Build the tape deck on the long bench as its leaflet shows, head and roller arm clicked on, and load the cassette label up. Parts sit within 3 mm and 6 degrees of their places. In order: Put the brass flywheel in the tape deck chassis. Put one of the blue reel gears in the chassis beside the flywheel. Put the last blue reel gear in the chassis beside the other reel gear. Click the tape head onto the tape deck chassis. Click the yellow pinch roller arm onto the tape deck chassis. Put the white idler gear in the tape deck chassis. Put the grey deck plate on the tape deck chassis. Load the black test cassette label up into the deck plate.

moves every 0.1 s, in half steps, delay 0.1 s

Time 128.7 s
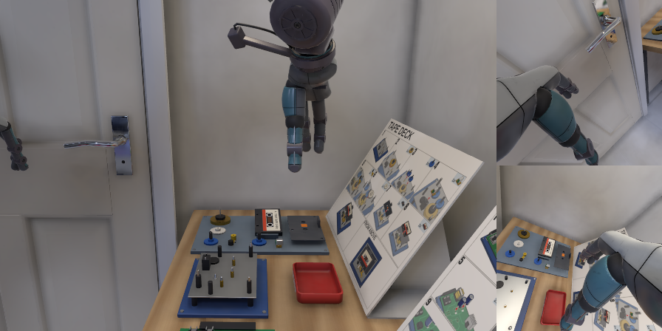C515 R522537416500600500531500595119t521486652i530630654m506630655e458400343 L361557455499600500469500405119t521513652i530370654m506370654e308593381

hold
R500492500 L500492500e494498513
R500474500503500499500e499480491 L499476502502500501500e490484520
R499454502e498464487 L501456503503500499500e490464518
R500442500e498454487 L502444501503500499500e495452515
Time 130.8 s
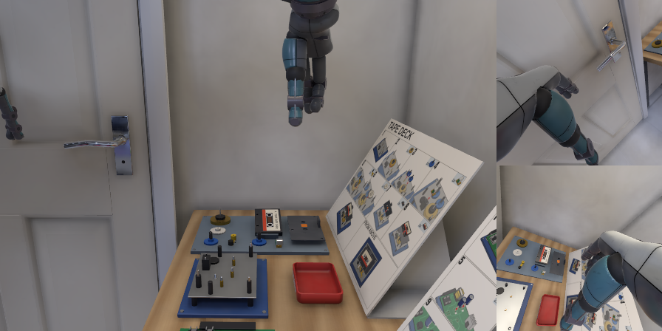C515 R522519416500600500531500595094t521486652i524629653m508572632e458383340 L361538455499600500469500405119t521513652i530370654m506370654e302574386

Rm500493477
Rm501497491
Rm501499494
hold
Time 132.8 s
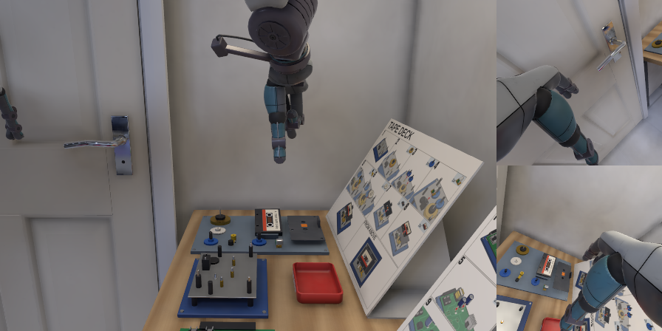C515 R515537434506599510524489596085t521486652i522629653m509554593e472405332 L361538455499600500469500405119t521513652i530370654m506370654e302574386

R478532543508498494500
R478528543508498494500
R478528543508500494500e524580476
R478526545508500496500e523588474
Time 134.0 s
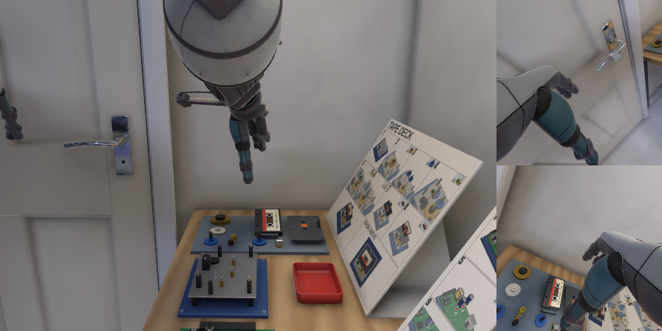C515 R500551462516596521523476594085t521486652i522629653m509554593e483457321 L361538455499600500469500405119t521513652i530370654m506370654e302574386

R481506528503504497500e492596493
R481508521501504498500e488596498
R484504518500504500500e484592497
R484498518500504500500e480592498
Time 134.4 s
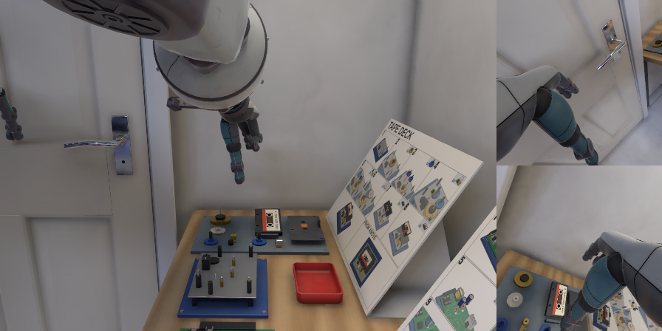C515 R496552467518596522525474593085t521486652i522629653m509554593e481478319 L361538455499600500469500405119t521513652i530370654m506370654e302574386

R484506512499504502500e477592501
R484504510499504502500e474590502
R484506503497504501500e472586504
R487504502497504501500e469582505
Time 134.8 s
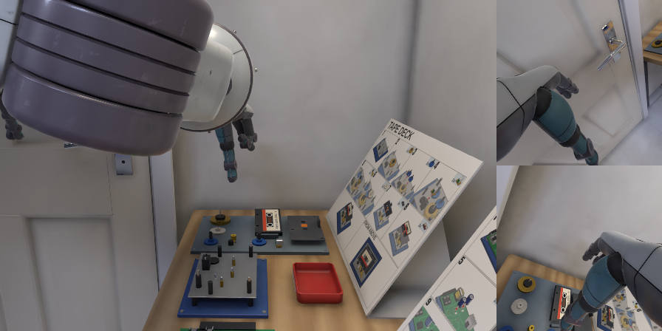C515 R492553470517596520528476593085t521486652i522629653m509554593e475502319 L361538455499600500469500405119t521513652i530370654m506370654e302574386

R487504500497502503500e467580506
R487508496494502505500e464578508
R487508494494502505500e464572510
R487506494497502503500e464566510
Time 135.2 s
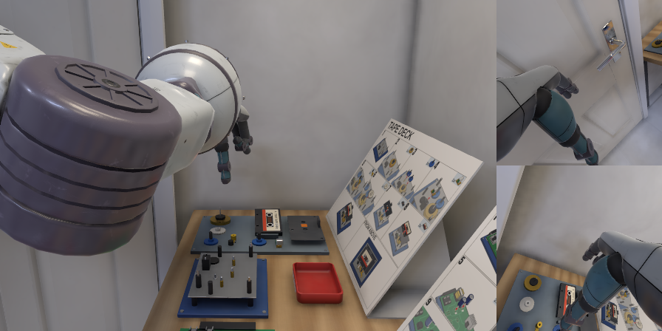C515 R490554469514597517530479593085t521486652i522629653m509554593e467518321 L361538455500600500469500405119t521513652i530370654m506370654e302574386

R486510491496502505500e464564510
R487508490496502505500e465558512
R488508490494500505500e465554512
R488510490494500505500e464550514
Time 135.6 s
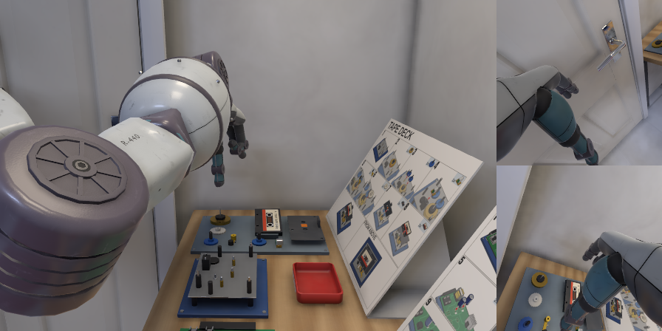C515 R487555467511598515532482593085t521486652i522629653m509554593e461528322 L361538455499600500469500405119t521513652i530370654m506370654e302574386

R488510490496500505500e467546513
R489510488496500505500e469540511
R489510488496500505500e472536510
R491506489496498505500e474532511
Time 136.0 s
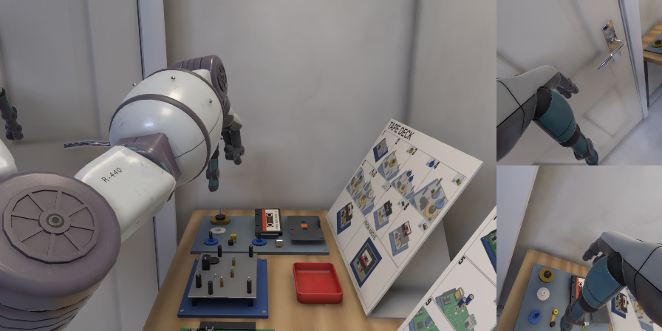C515 R485558465507599512532486594085t521486652i522629653m509554593e454538325 L361538455499600500469500405119t521513652i530370654m506370654e302574386

R490510491e476528511
R492508493497500503500e478524510
R492506493497500503500e481520509
R494506492497500503500e484516505
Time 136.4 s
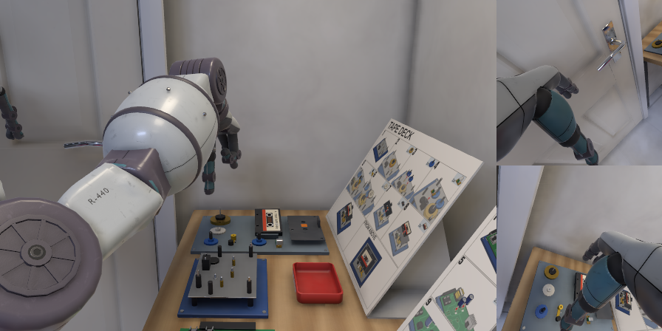C515 R482559463504599510532489594085t521486652i522629653m509554593e448544327 L361538455500600500469500405119t521513652i530370654m506370654e302574386

R495504494e488512505
R497502497499498502500e492508504
R497502497e495506503
hold
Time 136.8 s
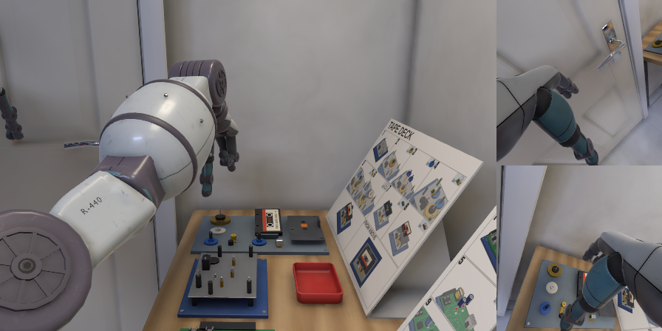C515 R482560462503599510531490595085t521486652i522629653m509554593e446547328 L361538455499600500469500405119t521513652i530370654m506370654e302574386

hold
hold
R500504506t500502500i500491502
R500510513t500505501i500488502
R498512518t500508501i500486501
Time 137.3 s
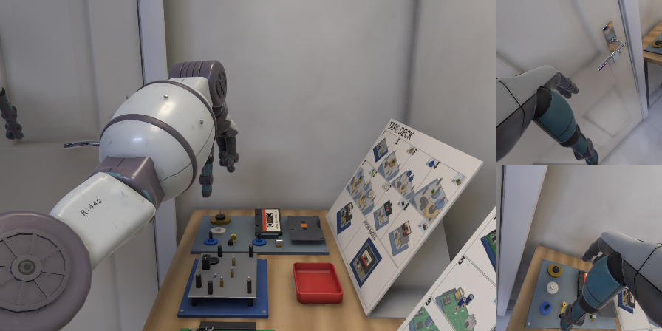C515 R481561462502600510531490595081t522488652i522624654m509554593e445548328 L361538455499600500469500405119t521513652i530370654m506370654e302574386

R498514520t500509501i500489500
R499516523t500510500i500490500
R498520527t500510500i500490498
R499520531t500511500i500489493
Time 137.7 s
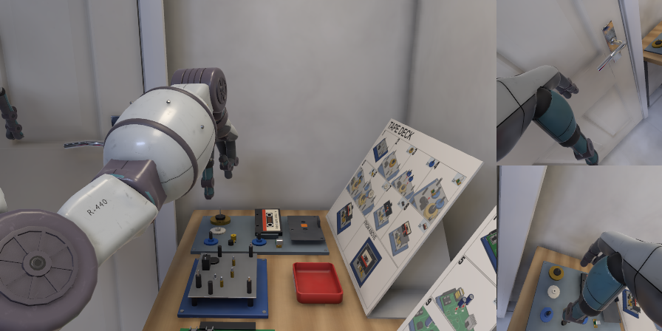C515 R481564467502600509531490595062t522499653i522609654m509554593e445549332 L361538455499600500469500405119t521513652i530370654m506370654e302574386

R499522531t500511500i501489487
R499522531t500510497i502491484
R498524533t501510490i503491488
R498524533t502511483i502491494
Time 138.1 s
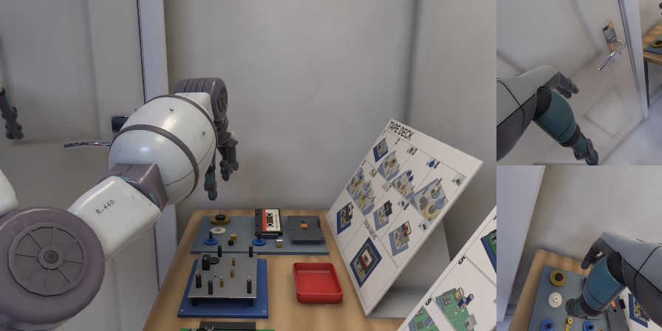C515 R481569474502600509531491595040t522513652i524593638m509554593e444550338 L361538455499600500469500405119t521513652i530370654m506370654e302574386

R499522531t502509483i502490498
R499524529t501509490i501495500
R498524527t500509496i500495500
R499524525t500509499
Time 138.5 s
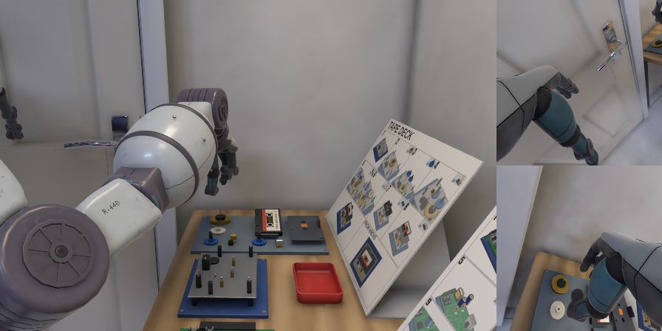C515 R480575481502600509531491595021t524527634i526583635m509554593e443552345 L361538455499600500469500405119t521513652i530370654m506370654e302574386

R499522523t500507499
R498524518t500502500i500499500
R498526514t500501500
R499522510t500502500
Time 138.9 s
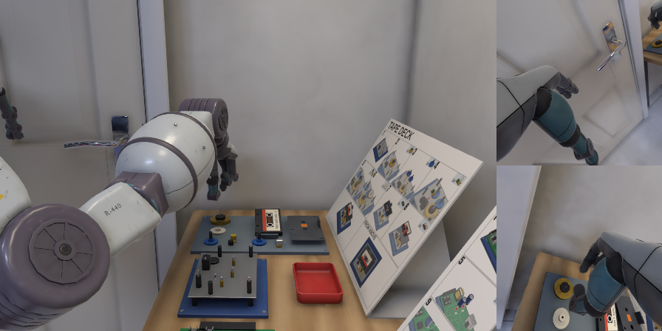C515 R480579485502600509531490595014t524533633i526581635m509554593e441553348 L361538455499600500469500405119t521513652i530370654m506370654e302574386

R500520506t500501499i500497499m500500499
R500518506t500501500i500500501m499500500
R499516504t500501500i500501500
R499514504
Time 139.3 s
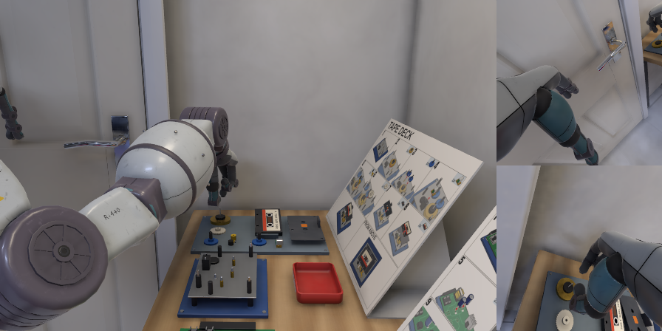C515 R480583487502600510531490595012t524535633i526580635m508554593e440554349 L361538455499600500469500405119t521513652i530370654m506370654e302574386

R499512502
R501508503m501500500
R501506503
hold
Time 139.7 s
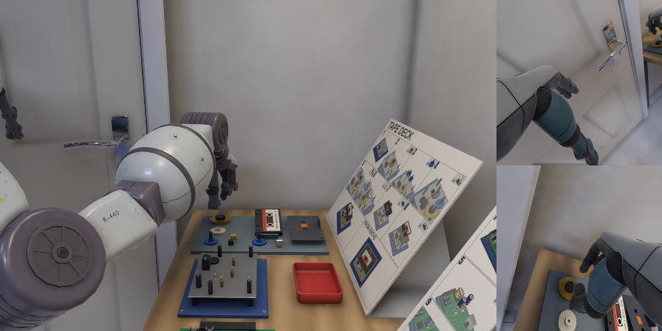C515 R480586488503600510531490595012t524535633i526581635m508554593e439555350 L361538455499600500469500405119t521513652i530370654m506370654e302574386

hold
hold
R498516499500498500500t500503500i500497500
R498532499t500504500i500495500
R501534498t500504500
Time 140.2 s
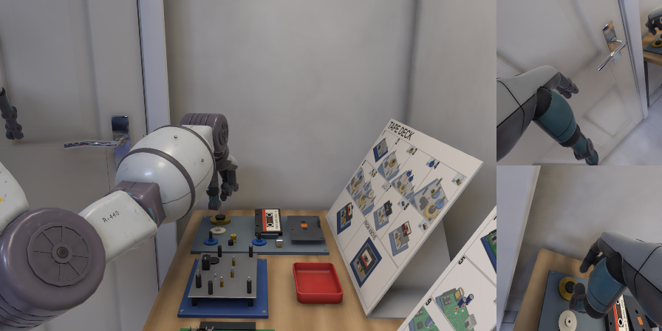C515 R480588488502600510530490595010t524537633i526580635m509554593e439556350 L361538455500600500469500405119t521513652i530370654m506370654e302574386

R503522499i501495500
R500512500i501495500
Rt500502500i501495500
Rt500503500i500495500
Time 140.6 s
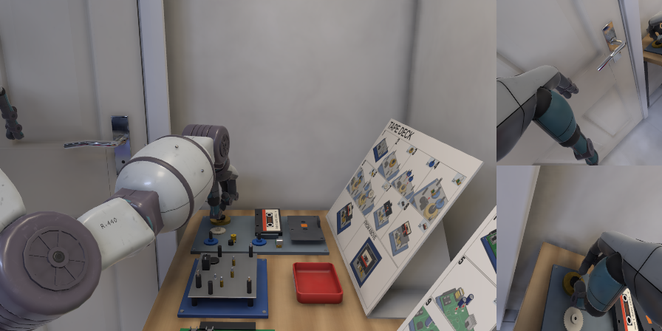C515 R480592488502600510530490595004t524540633i527574635m509554593e438556349 L361538455499600500469500405119t521513652i530370654m506370654e302574386

Rt500504500i500495500
Rt500504500i500495500
Rt500504500i501495500
Rt500504500
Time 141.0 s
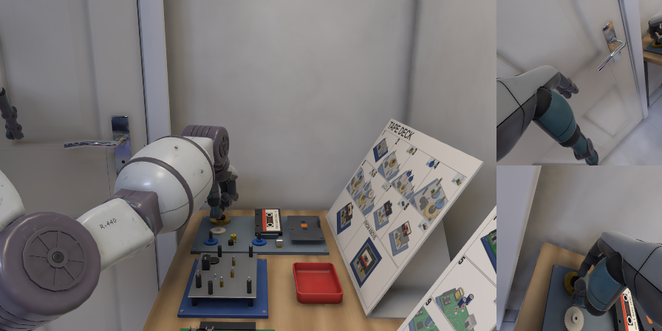C515 R480592488502600510530490595000t524544633i527568635m509554593e438556349 L361538455499600500469500405119t521513652i530370654m506370654e302574386

Rt500504500i500501500
Rt500500499i500499500
R500502500t500502498i500496498m500500499
Rt501504497i501493496m500500496
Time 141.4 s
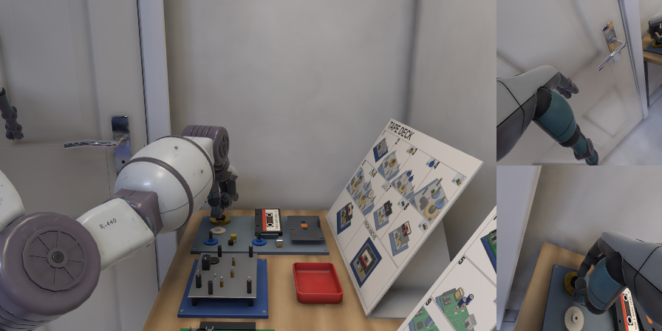C515 R480592488502600510530490595000t524546633i528566636m509554593e438556349 L361538455499600500469500405119t521513652i530370654m506370654e302574386

Rt501506497i501493496
Rm500500496
Rm500500496
R500496500m500500496
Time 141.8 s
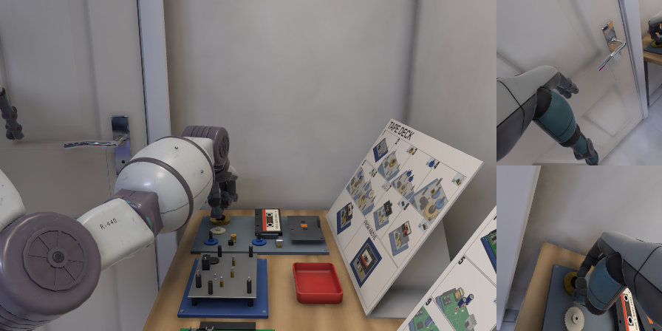C515 R480593488502600510530490595000t524547632i528565635m509554588e438556350 L361538455499600500469500405119t521513652i530370654m506370654e302574386

R499484497m500500496
R500470494m500500496
R500458485
R502450473m500500496
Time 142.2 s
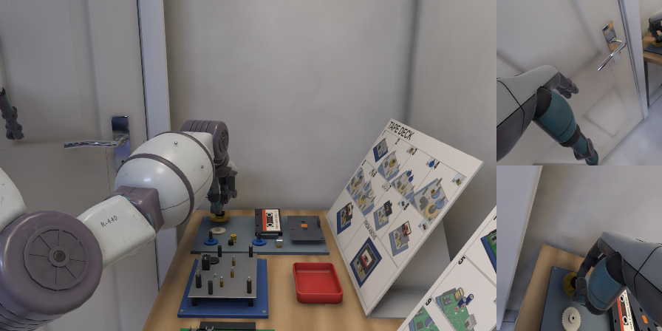C515 R480587486503599510530490595000t524547632i528565635m509554583e439555348 L361538455499600500469500405119t521513652i530370654m506370654e302574386

R503444451e511488457
R503444430
R504462413500500500500m500502498
R506482401
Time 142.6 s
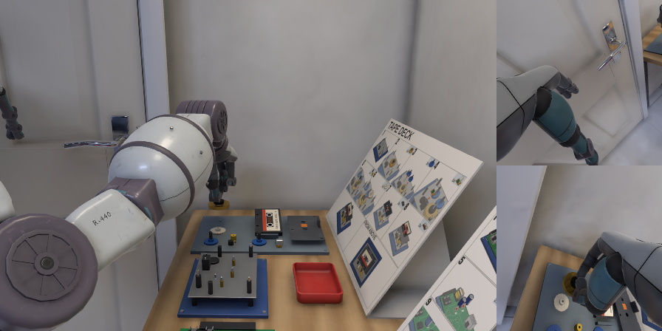C515 R481577475503599510530489595000t524547632i528565635m509554580e441553340 L361538455500600500469500405119t521513652i530370654m506370654e302574386

R505494397
R505496397
R505498397e478486407
R505498397
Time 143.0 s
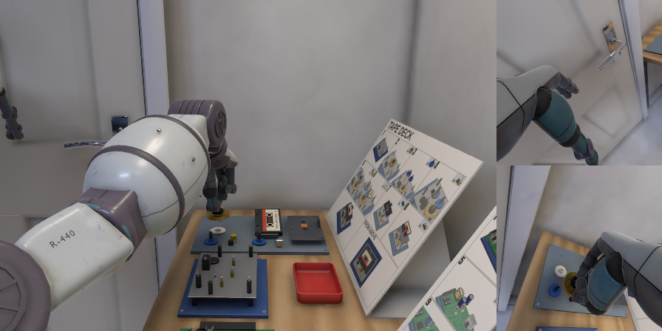C515 R482576450503599510530489595000t524547632i528565635m509556578e438549314 L361538455500600500469500405119t521513652i530370654m506370654e302574386

R504498399
R504498399
R504498401
R504498407
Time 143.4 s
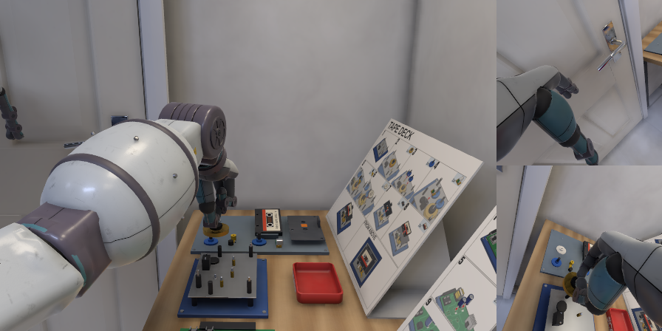C515 R482575431503599510530489595000t524547632i528565635m509556578e433546299 L361538455500600500469500405119t521513652i530370654m506370654e302574386

R503500421
R503500436
R503506449
R502512461
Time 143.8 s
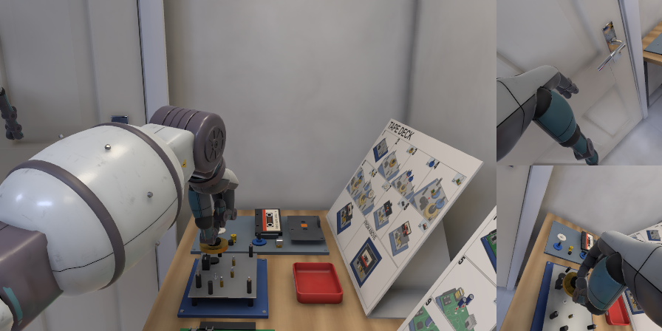C515 R483575415503599510530489595000t524547632i528565635m509556578e426542285 L361538455500600500469500405119t521513652i530370654m506370654e302574386

R501520477
R500524492
R501518498
R500508500498502499500
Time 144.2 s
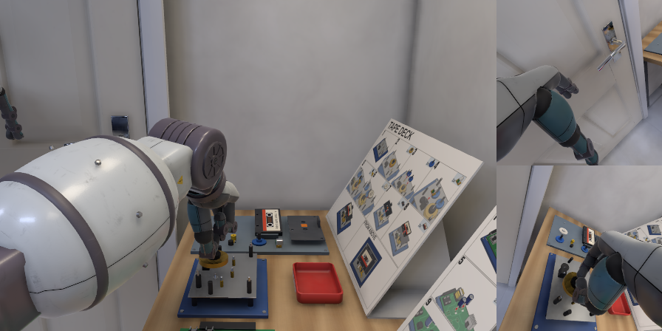C515 R483580411502599510530490595000t524547632i528565635m509556578e422541281 L361538455499600500469500405119t521513652i530370654m506370654e302574386

R500502500
R500500500500500500500
R500500500
hold
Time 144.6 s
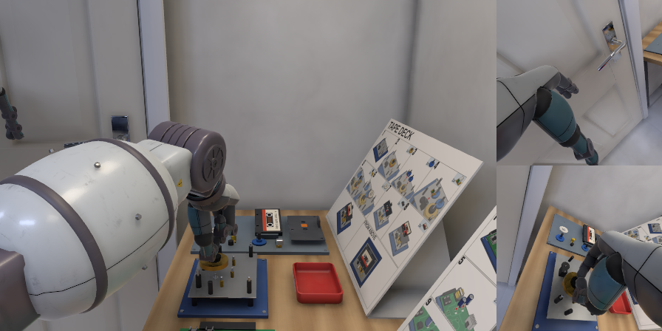C515 R483580411503600509531490595000t524547632i528565635m509556578e422542281 L361538455499600500469500405119t521513652i530370654m506370654e302574386

hold
R499500502
R499502502
R499504502
R499506502
R500516500
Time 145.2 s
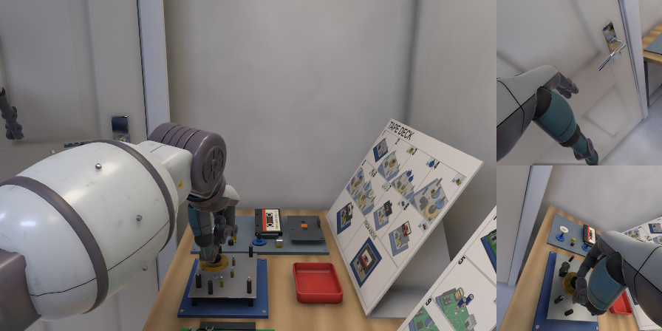C515 R483581411503600509531490595000t524547632i528565635m509556578e422542281 L361538455499600500469500405119t521513652i530370654m506370654e302574386

R502524501
R502520501
R501512503
R500510500
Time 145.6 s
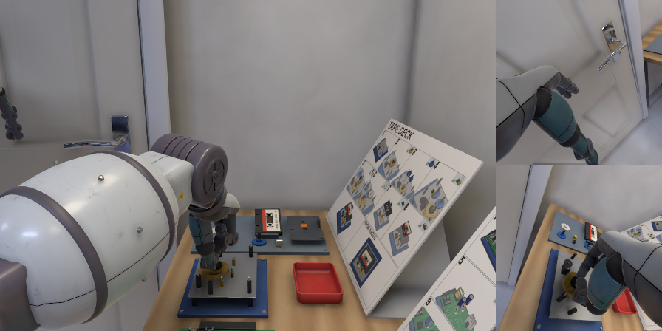C515 R483585411503600509531490595000t524547632i528565635m509556578e421543282 L361538455499600500469500405119t521513652i530370654m506370654e302574386

R500510500
R500510500
R500508500e492508504
hold
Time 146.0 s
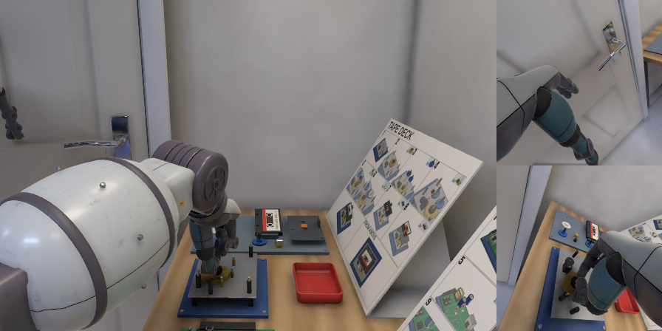C515 R484587411503600509531490595000t524547632i528565635m509556578e421543282 L361538455499600500469500405119t521513652i530370654m506370654e302574386

hold
Rt501504499i501496498
Rt500501499i500498499
R500498500t500499500i500501500
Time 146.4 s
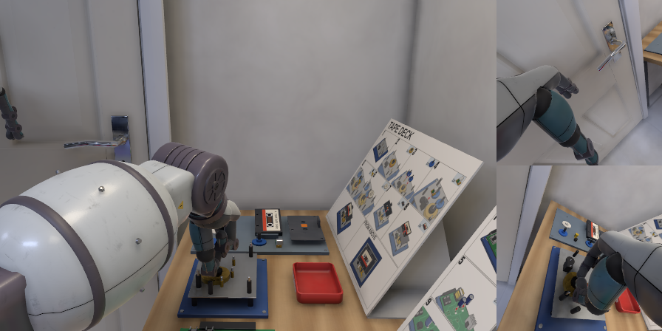C515 R484588411503600510531490595000t524547632i528565635m509556578e420544283 L361538455499600500469500405119t521513652i530370654m506370654e302574386

hold
Rt500499500i500501500
Ri500501500
Rt500497500i499503500
Rt501493500i499509499m500499504
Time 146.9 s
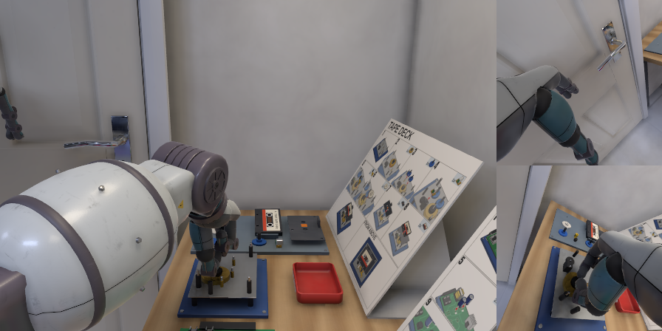C515 R484587411503600509531490595000t524545633i528567635m509556578e420544283 L361538455499600500469500405119t521513652i530370654m506370654e302574386

R500498500t500490500i498512500m500498509
R500492500t500490502i498512500m500498509
R499472502t500494501m499499509
R498454508t500498500
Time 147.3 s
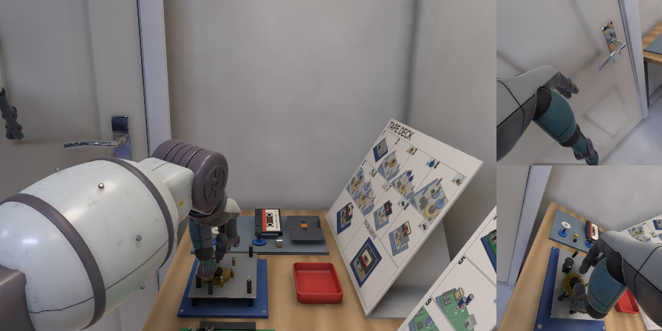C515 R484586411503600510531490595013t524534634i526580635m509554587e420544283 L361538455499600500469500405119t521513652i530370654m506370654e302574386

R494460532500496500500t500501499i500501500m500500504
R494478561500494500500
R490494585497492501500
R489504597497490501500
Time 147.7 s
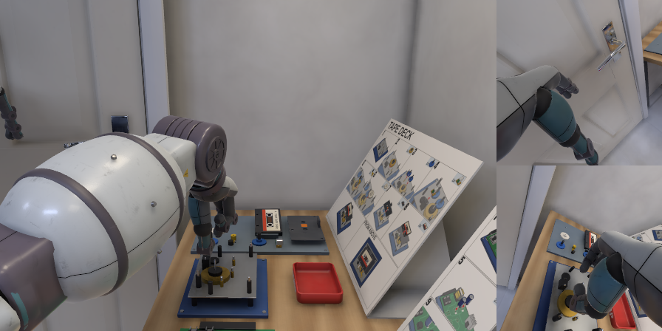C515 R482579420502600509528490596013t524534633i526582635m509554592e426543286 L361538454499600500469500405119t521513652i530370654m506370654e302574386

R487506603500490500500
R485506602500490500500e539518583
R487508596500490500500
R487514590500490500500
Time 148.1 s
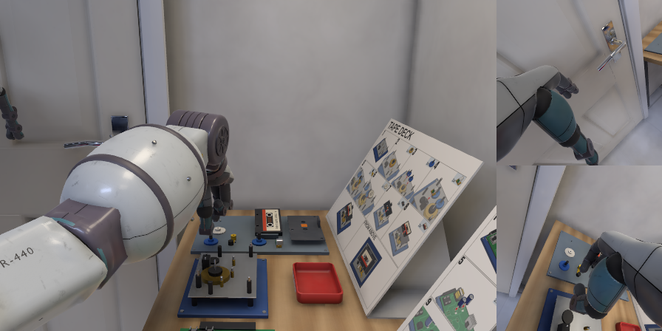C515 R479580442501600508520492598013t524535633i526582635m509554592e437545303 L361538455499600500469500405119t521513652i530370654m506370654e302574386

R490524572502492501500
R492532554
R494532532
R495524517
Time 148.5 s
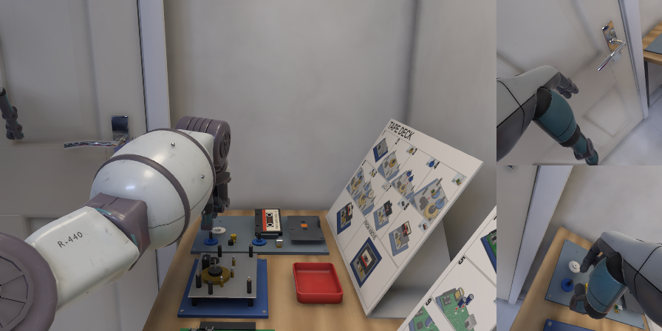C515 R477586456501600508516492598013t524535633i526582635m509554592e441548318 L361538455499600500469500405119t521513652i530370654m506370654e302574386

R498512508500498500500
hold
hold
hold
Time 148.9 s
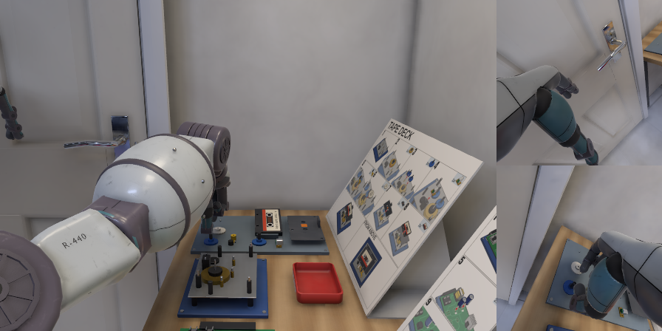C515 R477588458501600508515492599013t524535633i526582635m509554592e441549320 L361538455499600500469500405119t521513652i530370654m506370654e302574386

R499518497503500499500t500501500i500499500
R499534497t500504500i500495500
R499536497
R502522501i500495500
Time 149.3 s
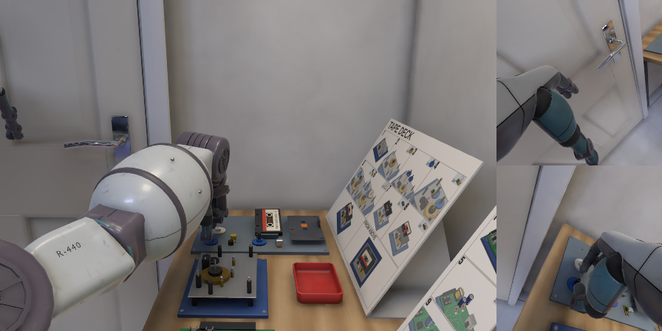C515 R477593458501600509515491598008t524537633i526578635m509554592e439550319 L361538455499600500469500405119t521513652i530370654m506370654e302574386

R500514500t500502500i500495500
Ri500495500
Rt500502500i500495500
Rt500503500i500495500
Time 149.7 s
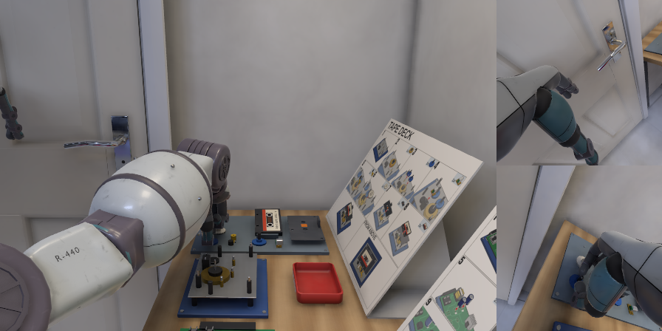C515 R477595458501600509515491598004t524539633i527573635m509554592e439551319 L361538455499600500469500405119t521513652i530370654m506370654e302574386

Rt500504500i500495500
Rt500504500i500495500
Rt500504500i500495500
R500502500t500499500i500499500
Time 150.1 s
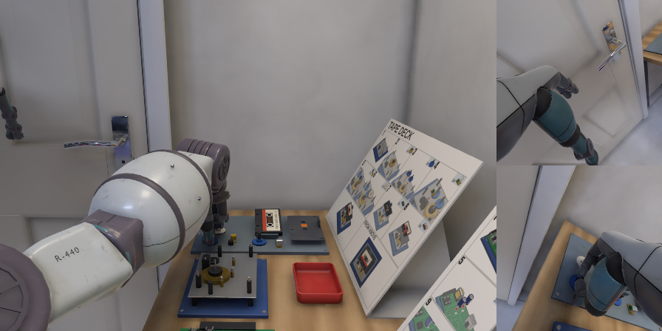C515 R477595458501600509515491598000t524543633i527568636m509554592e439551319 L361538455499600500469500405119t521513652i530370654m506370654e302574386

Rt501501499i501498498m500500499
Rt501504498i501496497m500500496
Rt501505498i501495497
Rm500500496
